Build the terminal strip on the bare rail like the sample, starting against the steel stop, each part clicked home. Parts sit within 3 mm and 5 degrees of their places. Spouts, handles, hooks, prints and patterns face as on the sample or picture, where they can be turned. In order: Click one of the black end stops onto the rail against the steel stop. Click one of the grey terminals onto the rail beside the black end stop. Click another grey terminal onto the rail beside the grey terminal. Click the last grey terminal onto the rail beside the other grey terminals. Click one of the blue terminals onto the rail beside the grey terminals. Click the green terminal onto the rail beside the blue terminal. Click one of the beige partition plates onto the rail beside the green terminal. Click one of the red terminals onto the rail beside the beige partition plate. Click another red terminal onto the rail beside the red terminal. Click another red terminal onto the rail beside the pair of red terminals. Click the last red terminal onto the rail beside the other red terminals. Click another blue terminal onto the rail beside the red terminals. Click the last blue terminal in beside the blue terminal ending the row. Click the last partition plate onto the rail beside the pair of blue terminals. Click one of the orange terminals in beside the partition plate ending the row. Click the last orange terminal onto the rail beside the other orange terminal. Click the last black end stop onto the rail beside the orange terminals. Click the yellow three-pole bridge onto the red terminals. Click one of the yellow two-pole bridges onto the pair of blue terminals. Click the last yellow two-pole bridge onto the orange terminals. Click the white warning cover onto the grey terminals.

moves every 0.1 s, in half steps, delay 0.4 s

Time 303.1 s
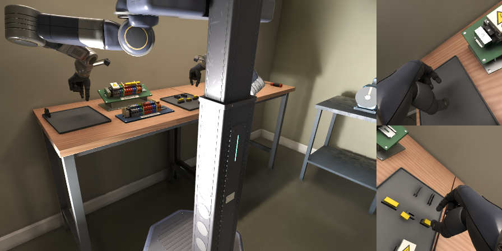C523 R513579599497600502433496574012t515528624i515565625m506543574r490540566l479539560e584563531 L376580514498600502571503430023t515480624i515427626m506456574r490460566l479461560e388504420

L406506494500498500500
L419514494500498500500
L439526494
L461530495
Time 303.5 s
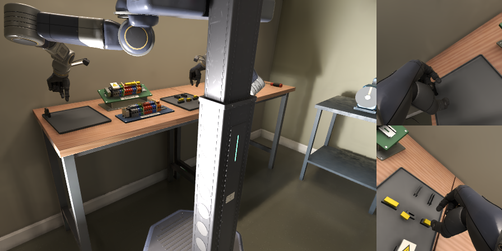C523 R513579598497600502433496574012t515528624i515565625m506543574r490540566l479539560e584564531 L353581512498600502573503431023t515480624i515427626m506456574r490460566l479461560e388503420

L482526497
L497516498
L501506498
hold
